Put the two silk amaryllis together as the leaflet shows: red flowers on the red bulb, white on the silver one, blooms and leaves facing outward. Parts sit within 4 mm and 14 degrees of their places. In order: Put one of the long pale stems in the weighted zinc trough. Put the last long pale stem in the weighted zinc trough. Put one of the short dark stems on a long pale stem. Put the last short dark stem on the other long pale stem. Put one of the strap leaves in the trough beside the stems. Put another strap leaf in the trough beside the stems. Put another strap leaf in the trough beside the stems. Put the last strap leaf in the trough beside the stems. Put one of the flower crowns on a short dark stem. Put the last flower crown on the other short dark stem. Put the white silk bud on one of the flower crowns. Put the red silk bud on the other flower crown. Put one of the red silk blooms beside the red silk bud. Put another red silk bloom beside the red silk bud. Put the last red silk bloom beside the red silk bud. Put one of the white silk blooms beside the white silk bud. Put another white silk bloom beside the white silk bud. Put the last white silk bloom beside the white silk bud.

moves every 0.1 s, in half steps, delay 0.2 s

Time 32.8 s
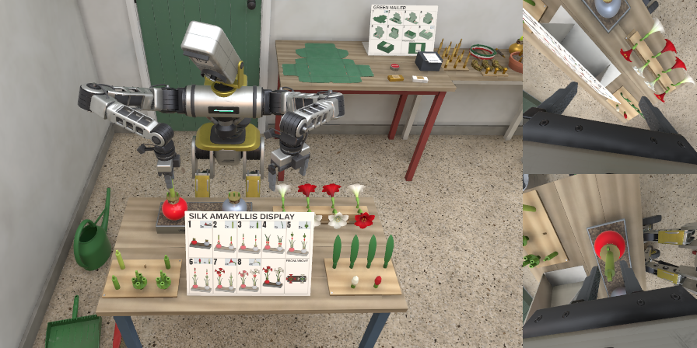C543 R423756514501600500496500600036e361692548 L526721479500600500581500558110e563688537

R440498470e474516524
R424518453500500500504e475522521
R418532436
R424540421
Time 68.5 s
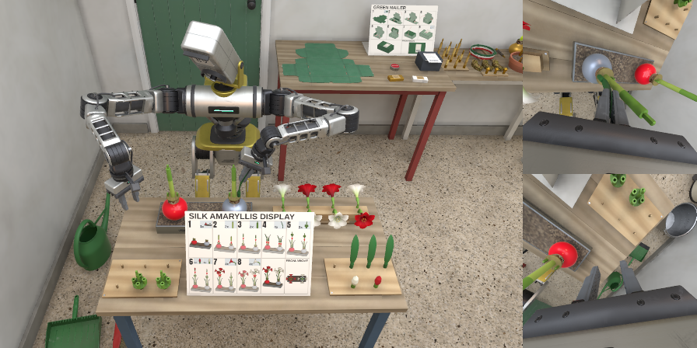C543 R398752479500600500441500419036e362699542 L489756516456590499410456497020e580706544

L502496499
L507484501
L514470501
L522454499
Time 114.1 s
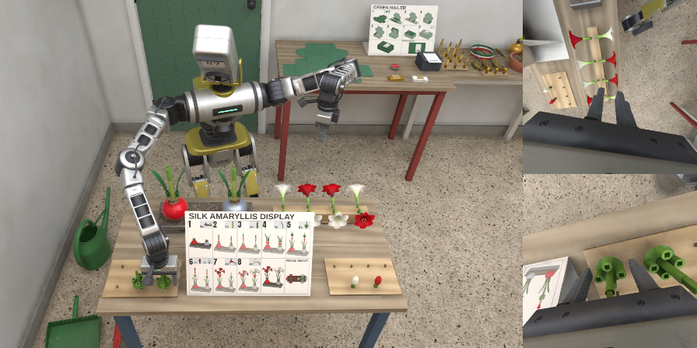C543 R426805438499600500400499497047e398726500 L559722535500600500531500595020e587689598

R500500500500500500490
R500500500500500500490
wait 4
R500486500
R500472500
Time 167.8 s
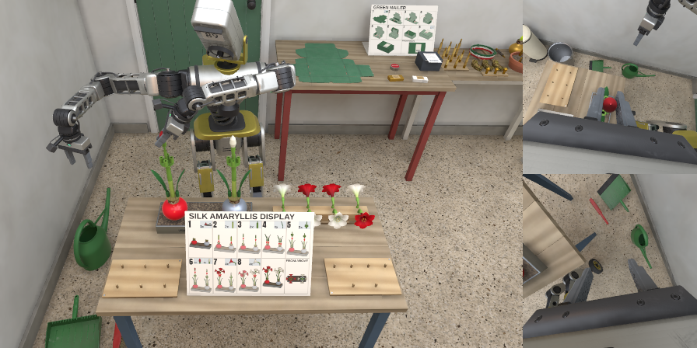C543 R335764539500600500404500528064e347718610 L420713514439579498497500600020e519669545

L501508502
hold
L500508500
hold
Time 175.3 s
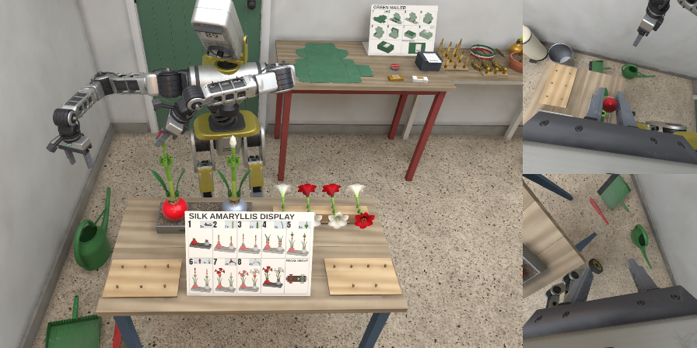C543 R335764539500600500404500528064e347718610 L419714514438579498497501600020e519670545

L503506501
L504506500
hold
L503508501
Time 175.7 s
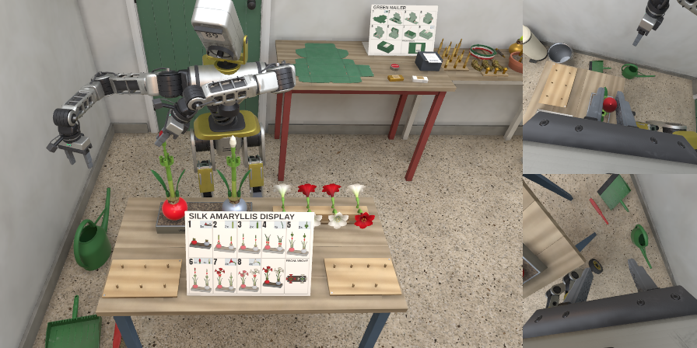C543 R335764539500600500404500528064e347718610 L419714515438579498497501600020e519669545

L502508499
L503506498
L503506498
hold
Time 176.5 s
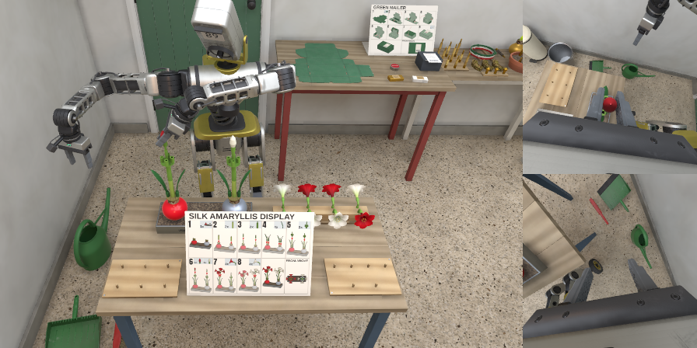C543 R335764539500600500404500528064e347718610 L421714514438579498497501600020e520669545

L499506498
L499508498
hold
L501506497
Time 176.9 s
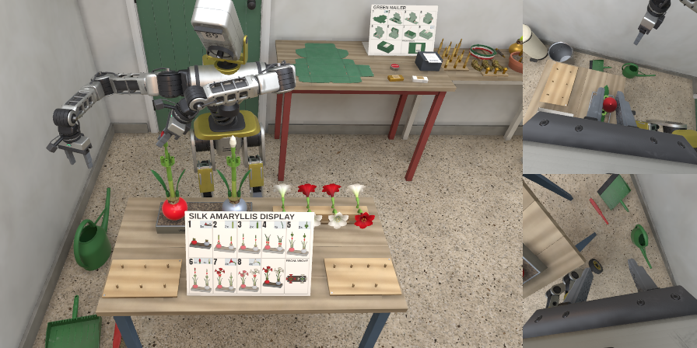C543 R335764539500600500404500528064e347718610 L420714514439579498497501600020e520670545

L500506496
hold
L499508498
hold
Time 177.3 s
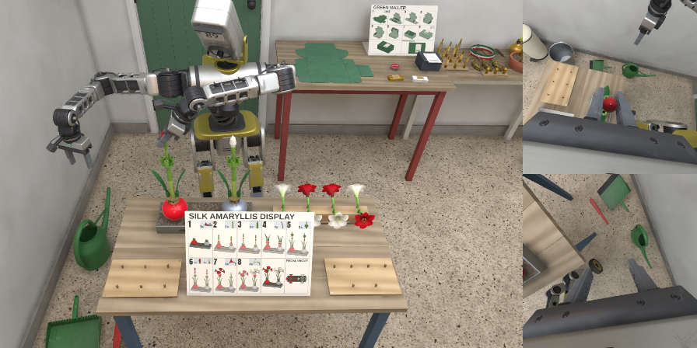C543 R335764539500600500404500528064e347718610 L420714513439579498497500600020e520670545

L499506498
L497506499
L496506497
L497508499
L497506499
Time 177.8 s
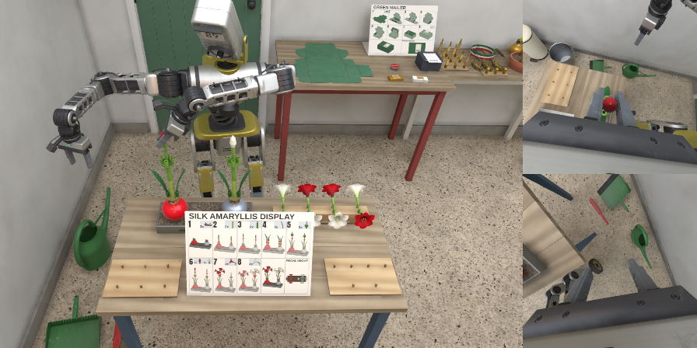C543 R335764539500600500404500528064e347718610 L420714513439579498497500600020e519670544

hold
L497508499
L497506499
hold
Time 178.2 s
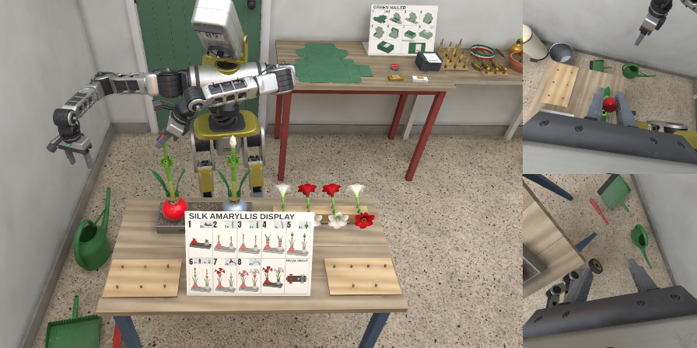C543 R335764539500600500404500528064e347718610 L420714513439579498497501600020e519670544

L497508502
L495508503
hold
L499506503
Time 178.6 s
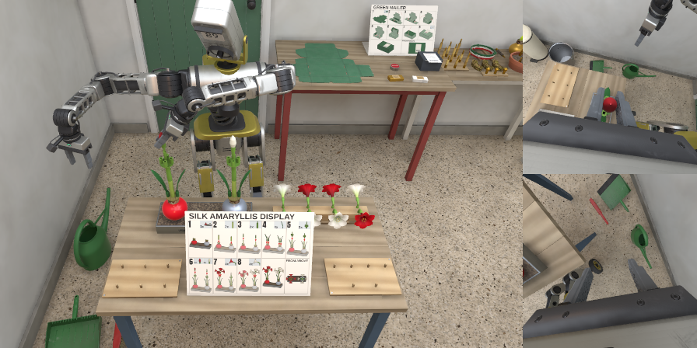C543 R335764539500600500404500528064e347718610 L419714513439579498497501600020e518671544

L499506503
L497506502
L497508502
L497506504
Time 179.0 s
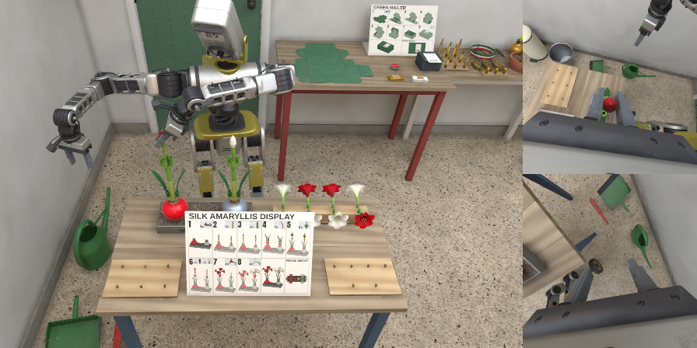C543 R335764539500600500404500528064e347718610 L418714513439579498497500600020e518670544

hold
L499508503
hold
L500506504
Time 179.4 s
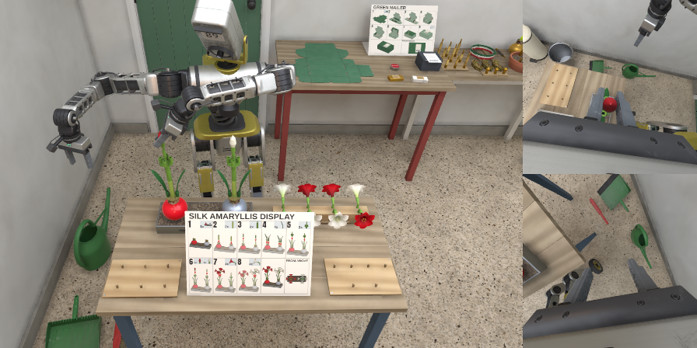C543 R335764539500600500404500528064e347718610 L418714514439579498497500600020e518670545

hold
hold
hold
L501506502
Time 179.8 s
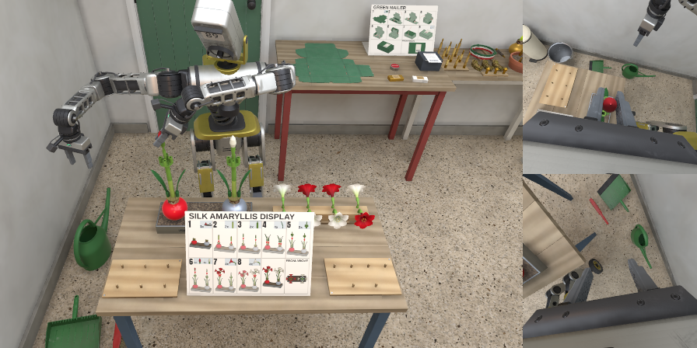C543 R335764539500600500404500528064e347718610 L418714514439579498497500600020e518670545

L502506503
L500508504
L501506502
L501506502
L504508503
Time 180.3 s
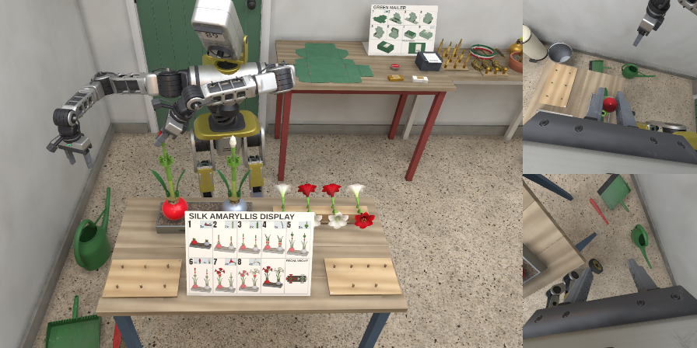C543 R335764539500600500404500528064e347718610 L419714515439579498497501600020e518670545

hold
L501506502
L503506501
hold
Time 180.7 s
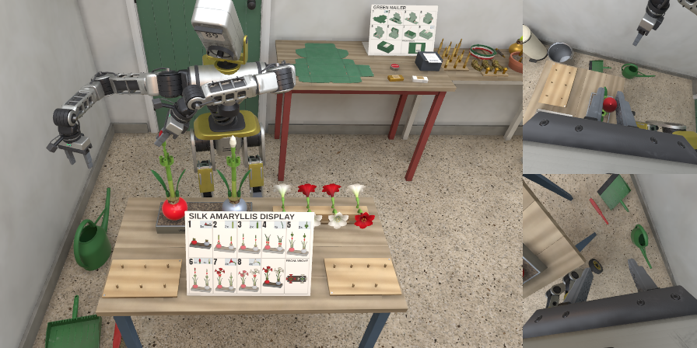C543 R335764539500600500404500528064e347718610 L419714515439579498497500600020e519670545

hold
L503508498
L504506500
L504506500
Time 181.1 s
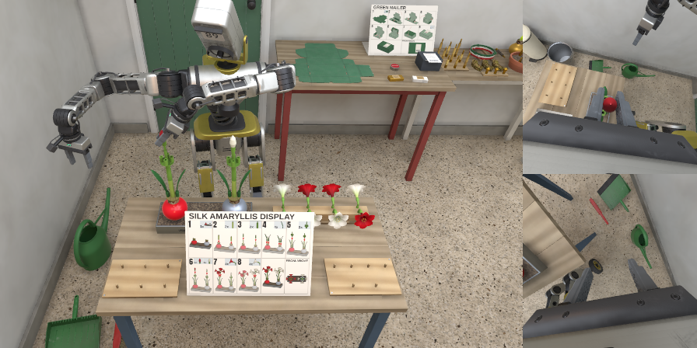C543 R335764539500600500404500528064e347718610 L420714515439579498497500600020e519670545

L503508498
hold
L502506499
L502506499
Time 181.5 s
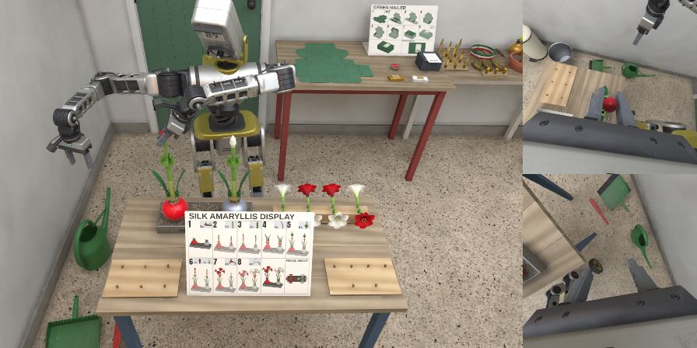C543 R335764539500600500404500528064e347718610 L420714515439579498497500600020e520670545

hold
L503508498
L503506496
hold
L500508500
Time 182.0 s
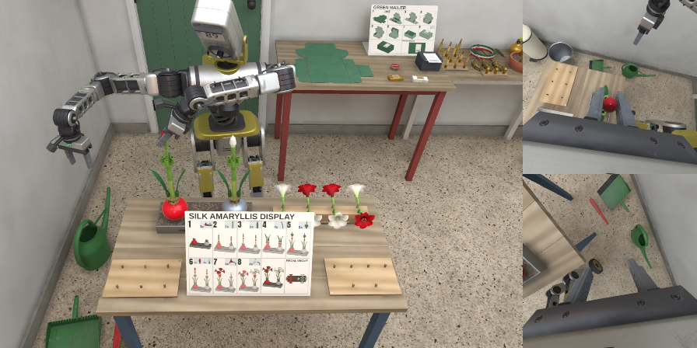C543 R335764539500600500404500528064e347718610 L421714514439579498497501600020e520670545

L502508499
L501506497
L500506496
L498508497
hold
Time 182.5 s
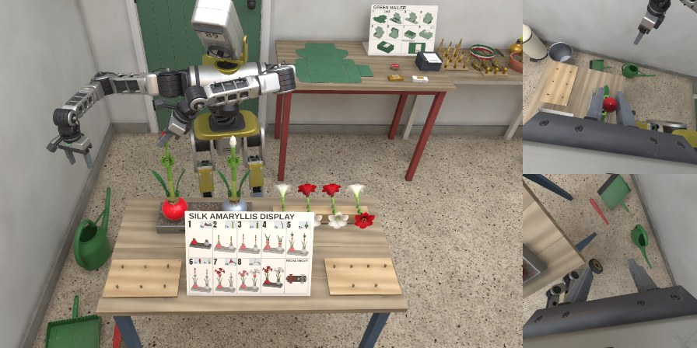C543 R335764539500600500404500528064e347718610 L421714514439579498497500600020e520670544

L499506498
hold
L499508498
L499508498
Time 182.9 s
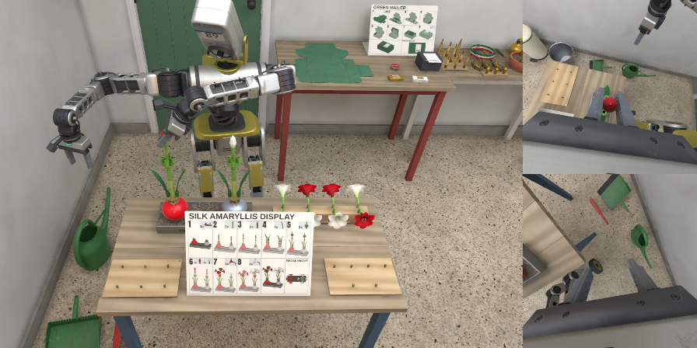C543 R335764539500600500404500528064e347718610 L421714513439579498497500600020e520670544

L498506497
hold
L497508499
hold
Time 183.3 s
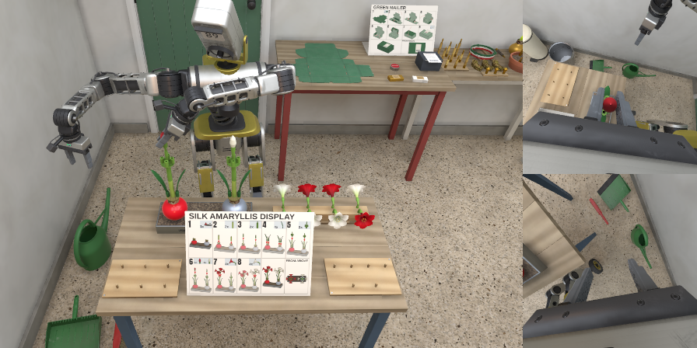C543 R335764539500600500404500528064e347718610 L420714513439579498497500600020e519671544

L497506499
hold
L496508497
hold
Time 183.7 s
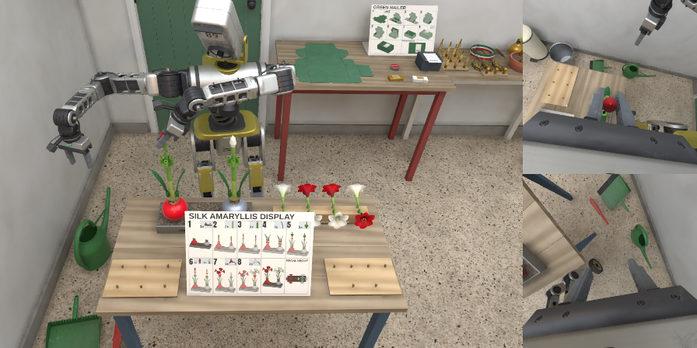C543 R335764539500600500404500528064e347718610 L420714513439579498497500600020e519671544

L498506501
hold
L497508502
L497508502
hold
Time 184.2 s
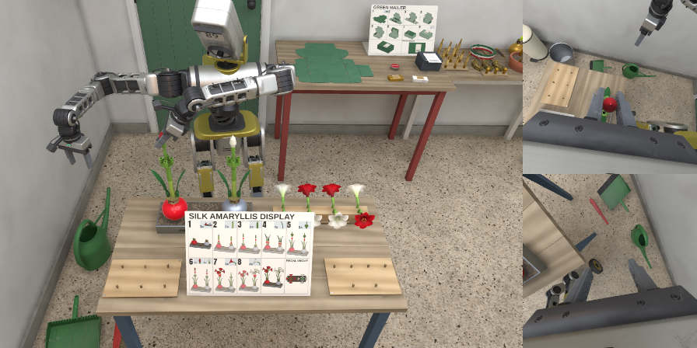C543 R335764539500600500404500528064e347718610 L419714512439579498497500600020e518671544

hold
L500506504500504500500
L501506511500512500500
L501504511501518497500
L499504507501520497500
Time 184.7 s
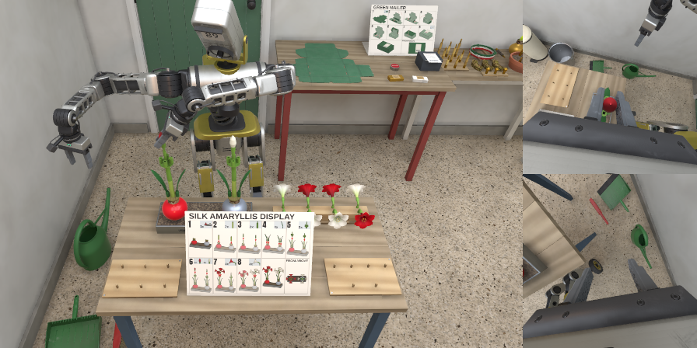C543 R335764539500600500404500528064e347718610 L419714513438579499499501600020e519672544

L498504505500516500500
hold
hold
hold
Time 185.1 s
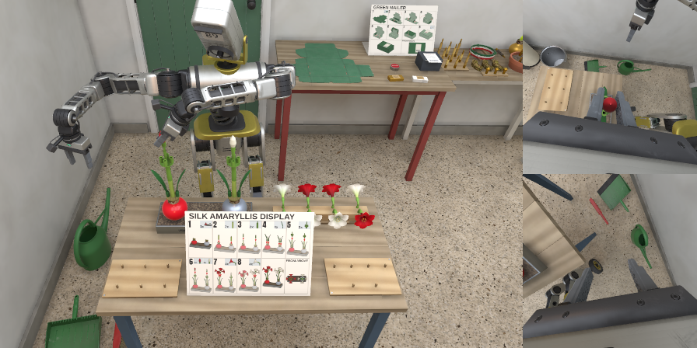C543 R335764539500600500404500528064e347718610 L419714515439579506510501599020e518674543

hold
hold
L502502499
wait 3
L499502498500496500500
L499502498500490500500
L501502497500484500500
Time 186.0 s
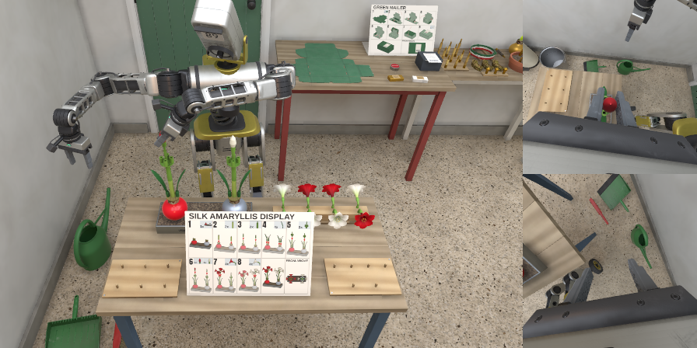C543 R335764539500600500404500528064e347718610 L419714514439579505510501600020e518674543

L500502496500480500500
L500502496500480500500
L500502496499482498500
L501498497500482500500
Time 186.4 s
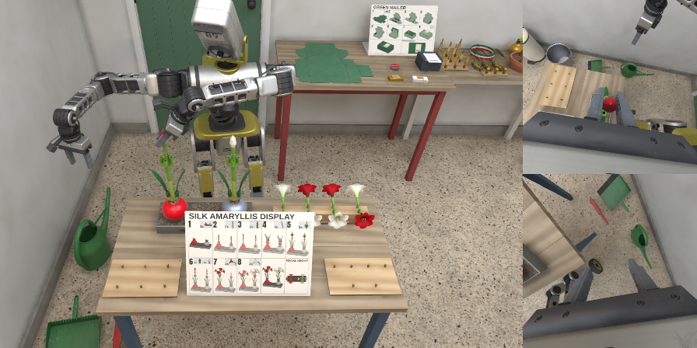C543 R335764539500600500404500528064e347718610 L419714514439579498497500600020e519671544

L501500497500480500500
L501502497500484500500
L499500498
hold
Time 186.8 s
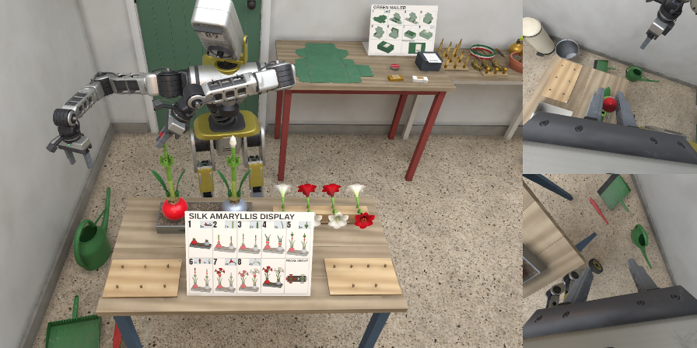C543 R335764539500600500404500528064e347718610 L419714513440579489484501599020e519667546

L500502500
hold
hold
hold
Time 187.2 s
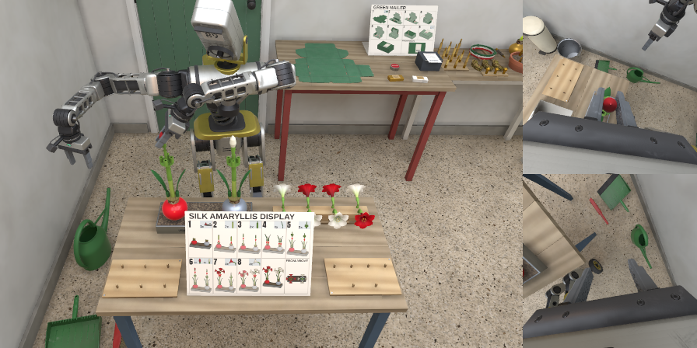C543 R335764539500600500404500528064e347718610 L419714513440579489483501599020e519667546

hold
hold
L500502500
L500506500
L500512500
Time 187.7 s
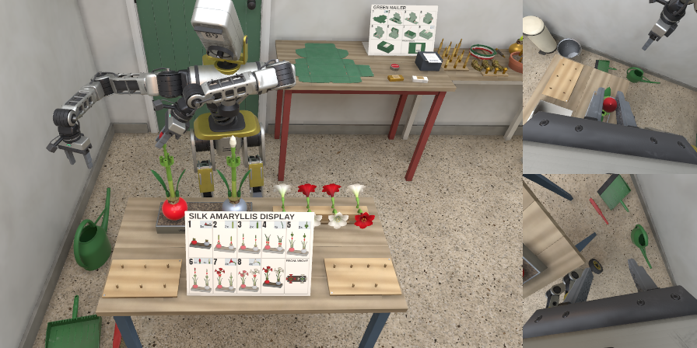C543 R335764539500600500404500528064e347718610 L419714513440579489483501599020e519667546

L500512500
L500512500
L500510500
L500510500
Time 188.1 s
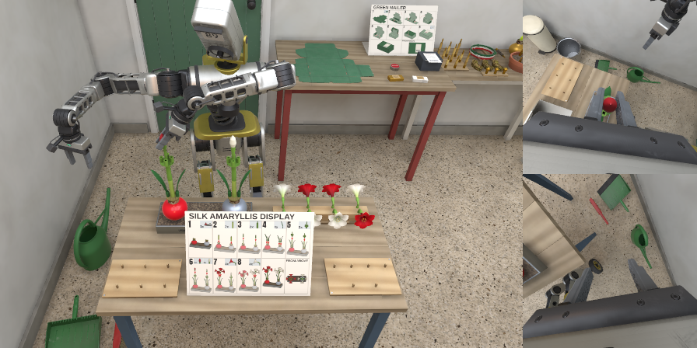C543 R335764539500600500404500528064e347718610 L419717513440579489483501599020e519668546

hold
L500502500
hold
L500500500500500500519
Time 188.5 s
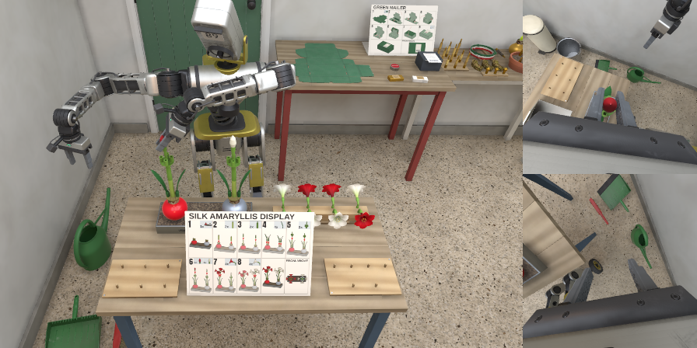C543 R335764539500600500404500528064e347718610 L419718513440579489483501599020e519668546

hold
hold
hold
hold
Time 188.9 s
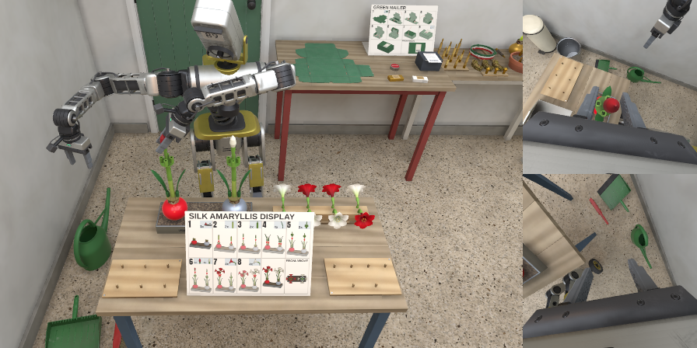C543 R335764539500600500404500528064e347718610 L419718513440579489483501599039e519668546

L500490500
L500474500
L502456499
L502442499
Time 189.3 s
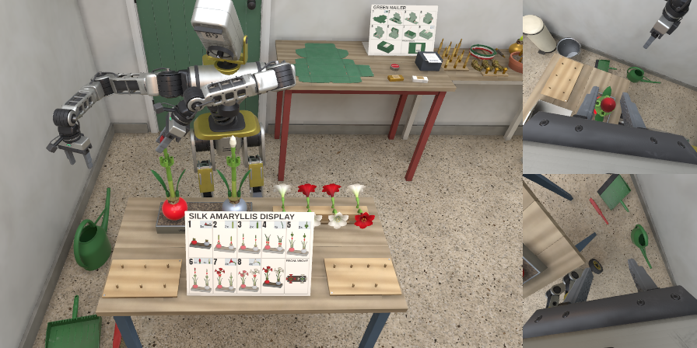C543 R335764539500600500404500528064e347718610 L419716513440579489483501599039e519667546

L512444505500514500500
L527458512501532497492
L555476517500550496500
L581492526498564497500e552530482
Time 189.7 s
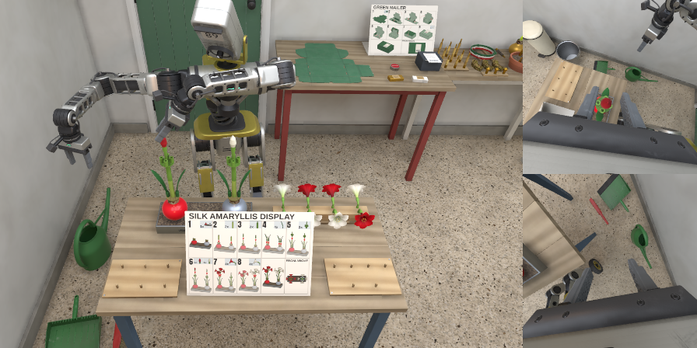C543 R335764539500600500404500528064e347718610 L424704515440580498499501600031e521667546

L600504531495570496500
L608514534494572497500
L610522533491574496500
L611528530490574494500e549528493
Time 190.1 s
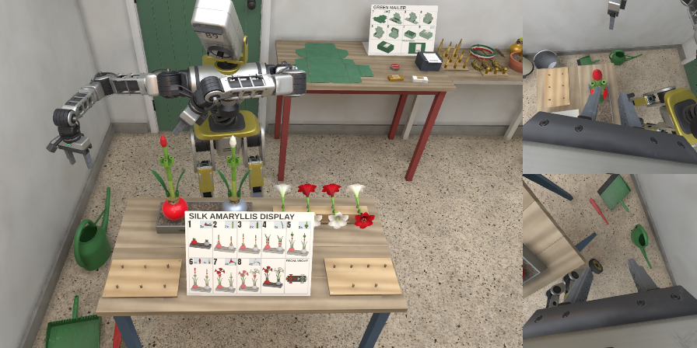C543 R335764539500600500404500528064e347718610 L445705521448582524547505588031e534674543

L608530529489574492500e543522499
L604534527487574493500e538522499
L601538521487574493500e535520501
L599538518484574493500
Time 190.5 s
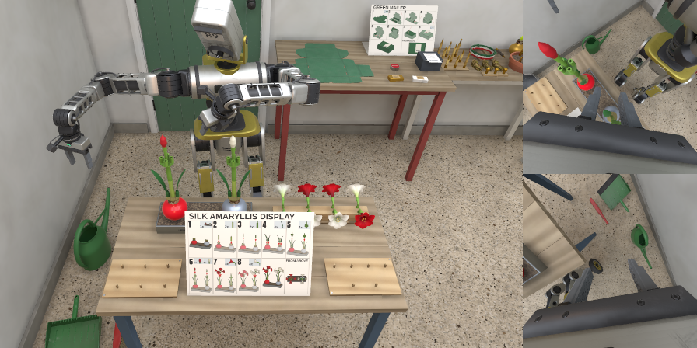C543 R335764539500600500404500528064e347718610 L465711526465586538582508556031e544679542

L597540517484574493500
L593542515484574493500e537512509
L591546511485574494500e539492517
L587546509484574495500e540472526
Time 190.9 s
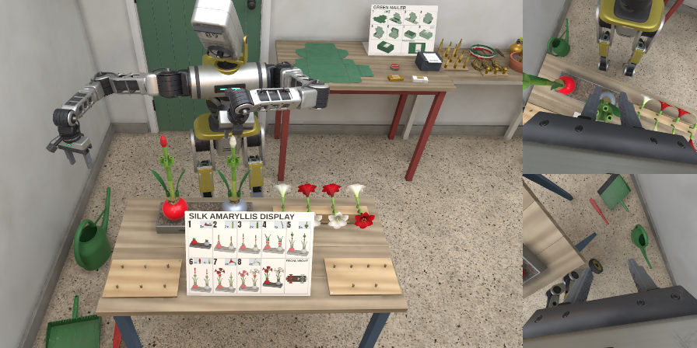C543 R335764539500600500404500528064e347718610 L487720530494592539600508498031e552683543

L584546506485574497500e542470529
L583546504485574497500e544490526
L581548501487574498500e549510523
L578550500488574500500
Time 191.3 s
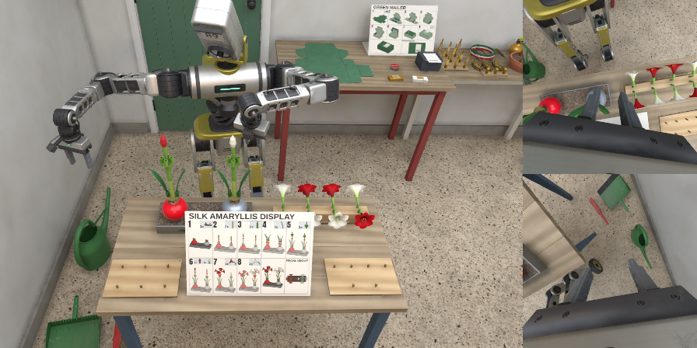C543 R335764539500600500404500528064e347718610 L505730532513596526584502446031e561679549

L574550498488574500500
L572550499489574501500
L571552497491574500500
L573554496492574502500e563530552
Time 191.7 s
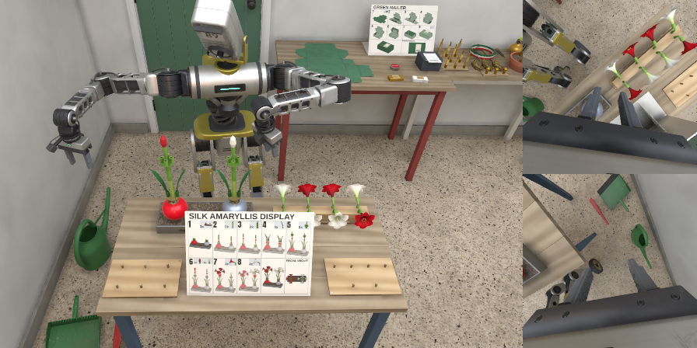C543 R335764539500600500404500528064e347718610 L521741531522597508544497410031e574685555

L573554496494574501500
L573554496497574502500
L573558496498574501500
L575560495500574500500
